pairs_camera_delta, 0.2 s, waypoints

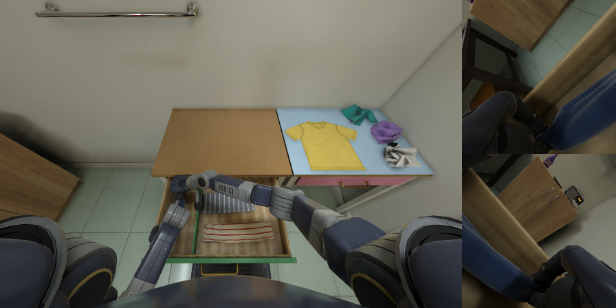R -254 180 766, -25 37 90, -97 -9 -23, 0, tips 15 38 125, 25 51 126, 6 52 125, -10 43 56, -22 42 51. L -256 353 642, 14 74 66, 99 -11 -9, 0, tips 15 -36 125, 24 -51 126, 6 -51 125, -10 -43 56, -22 -42 51. Base. Head 0 54. Camera 1448, 0 -58 -81

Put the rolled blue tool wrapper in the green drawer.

R: position x=+1 y=+2 z=+4 thumb thumb_x=+1 thumb_y=+16 thumb_z=-6 index index_x=-2 index_y=-6 index_z=-2 middle middle_x=-1 middle_y=-7 middle_z=-4 ring ring_x=+0 ring_y=+0 ring_z=+0 little little_x=+0 little_y=+0 little_z=+0 | L: position x=+1 y=+3 z=+4 grip=-1 thumb thumb_x=+2 thumb_y=-15 thumb_z=-5 index index_x=-2 index_y=+7 index_z=-3 middle middle_x=+0 middle_y=+6 middle_z=-2 ring ring_x=+0 ring_y=+0 ring_z=+0 little little_x=+0 little_y=+0 little_z=+0 | base forward=+0 left=+0 turn_left=+0.0 | head pan=-0.1 tilt=+0.0
